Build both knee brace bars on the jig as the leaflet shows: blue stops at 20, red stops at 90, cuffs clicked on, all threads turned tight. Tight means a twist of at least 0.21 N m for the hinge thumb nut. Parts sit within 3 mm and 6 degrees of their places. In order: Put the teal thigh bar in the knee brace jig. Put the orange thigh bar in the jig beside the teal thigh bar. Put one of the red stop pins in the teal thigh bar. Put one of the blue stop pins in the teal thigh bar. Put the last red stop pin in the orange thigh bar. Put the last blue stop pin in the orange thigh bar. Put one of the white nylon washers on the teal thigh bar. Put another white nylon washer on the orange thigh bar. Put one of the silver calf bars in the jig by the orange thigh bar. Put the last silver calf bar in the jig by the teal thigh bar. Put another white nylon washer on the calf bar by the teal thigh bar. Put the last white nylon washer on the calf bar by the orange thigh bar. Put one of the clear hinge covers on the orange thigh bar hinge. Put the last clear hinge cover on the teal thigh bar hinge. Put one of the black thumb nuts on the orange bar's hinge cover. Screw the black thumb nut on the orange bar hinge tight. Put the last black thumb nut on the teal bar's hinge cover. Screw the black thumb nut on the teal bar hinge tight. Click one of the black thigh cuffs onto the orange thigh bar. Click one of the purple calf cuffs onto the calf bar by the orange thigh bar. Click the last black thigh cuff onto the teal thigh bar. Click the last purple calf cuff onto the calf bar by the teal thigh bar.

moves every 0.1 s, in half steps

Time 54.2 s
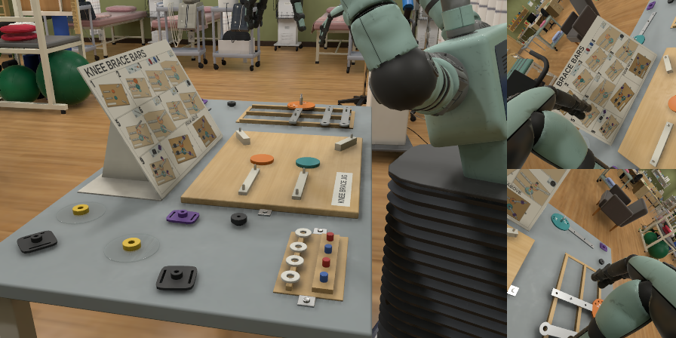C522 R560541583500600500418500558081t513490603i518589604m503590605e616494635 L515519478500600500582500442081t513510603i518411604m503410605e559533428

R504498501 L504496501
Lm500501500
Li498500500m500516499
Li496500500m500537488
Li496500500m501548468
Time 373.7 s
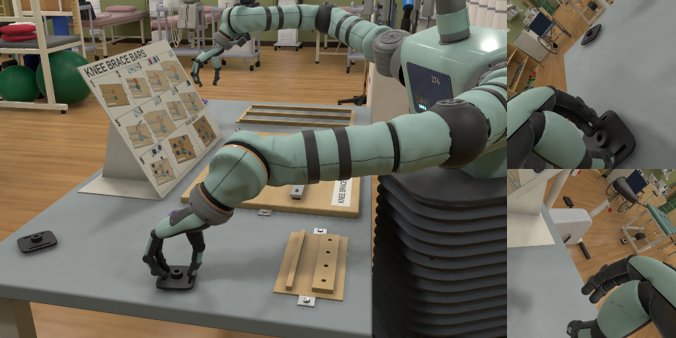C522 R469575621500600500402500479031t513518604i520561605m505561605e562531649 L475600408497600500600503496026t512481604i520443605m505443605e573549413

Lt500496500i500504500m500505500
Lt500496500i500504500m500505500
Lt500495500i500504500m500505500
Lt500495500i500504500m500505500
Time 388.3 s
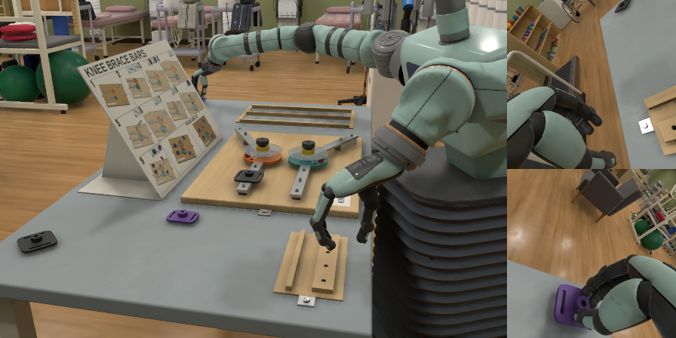C522 R457597676498600502427497568012t513531604i520558605m506554605e548545642 L533575389500600500598500520031t512482605i520439606m505439606e630526399

R510424486500494500500m499496499
R515412473500490500500
R523426452500482500500t499505498
R531450432498476499500t499506498
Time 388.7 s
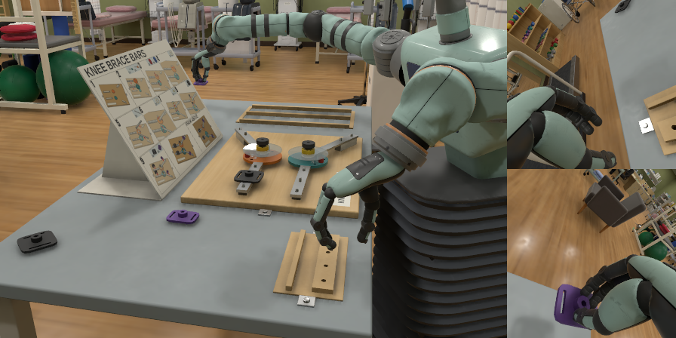C522 R461581668497600502420496560012t513532604i520558605m505553605e555537646 L533575388500600500598500520031t512482605i520439606m505439606e630526399

R539474417498470499500t499507498m500495499
R541490408498466499500i500498499m500495498
R543496402499464498500
R545498402499464498500m500494498
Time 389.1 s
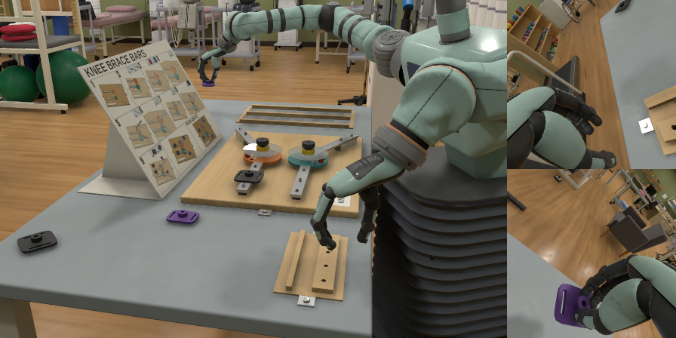C522 R470579647497600502407496537011t513532604i520558605m505553605e566531651 L533575388500600500598500520031t512482605i520439606m505439606e630526399

R545498402499464498500
R543498402499464498500
R543498402497464497500
R542498404497464497500
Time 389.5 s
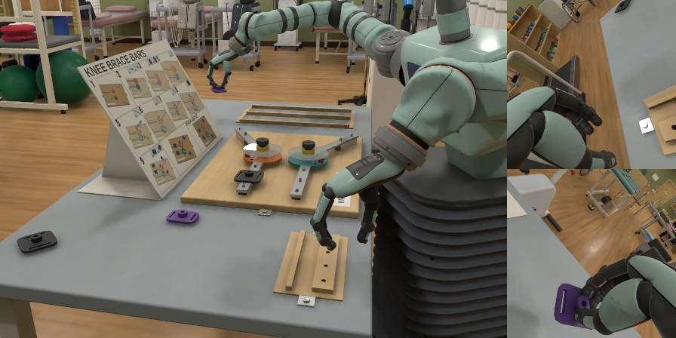C522 R479579626497600502401497511011t513532604i520558605m505553606e572528653 L533575388500600500598500520031t512482605i520439606m505439606e630526399

R543498402498464499500
R543498402498462499500
R542498406499462498500
R539500407499462498500
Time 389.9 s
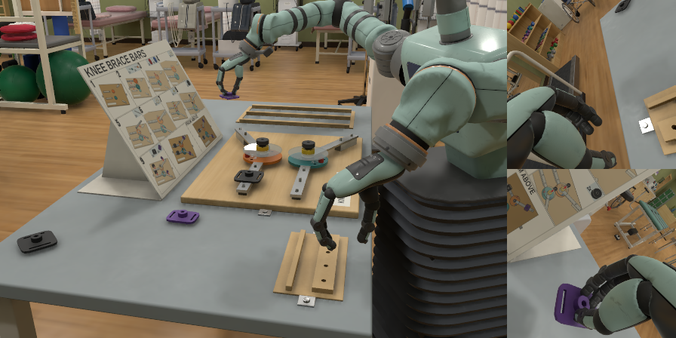C522 R488579604497600501402498483011t513532604i520558605m505553606e572527653 L533575388500600500598500520031t512482605i520439606m505439606e630526399

R533500416499462498500 L502498501
R526500426499462498500
R519500437498462499500
R513500443498462499500e472506488
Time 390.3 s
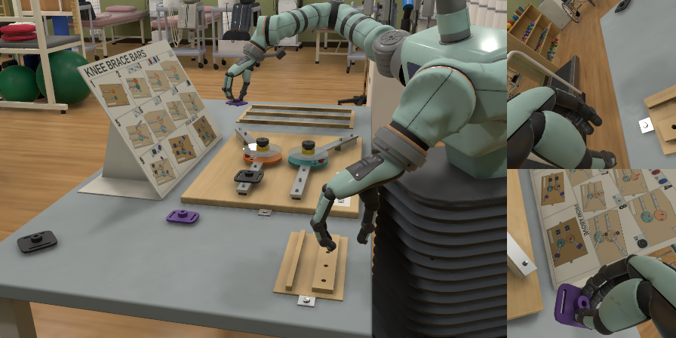C522 R493579589498600501411498455011t513532604i520558605m505553606e568529652 L533575388500600500598500520031t512482605i520439606m505439606e630526399

R512500449499464498500
R509500451499464498500t499506498m500496498
R509500451498462499500t499505498i499500500
R511500451500462500500
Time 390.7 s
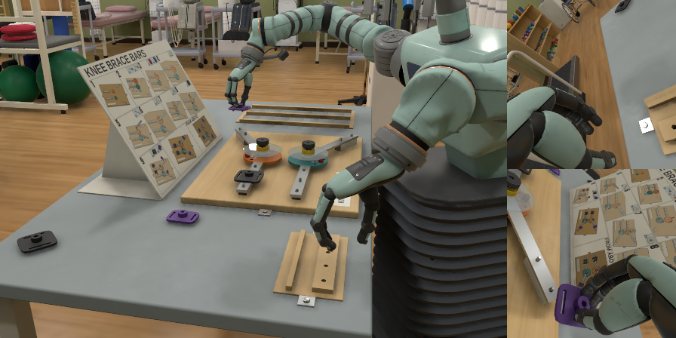C522 R495580577499600500427499431011t512532604i520558605m505553606e562530649 L533575388500600500598500520031t512482605i520439606m505439606e630526399

R510502453500464500500
R509500453498464499500i500499500
R509500451498464499500
R511500451500464500500
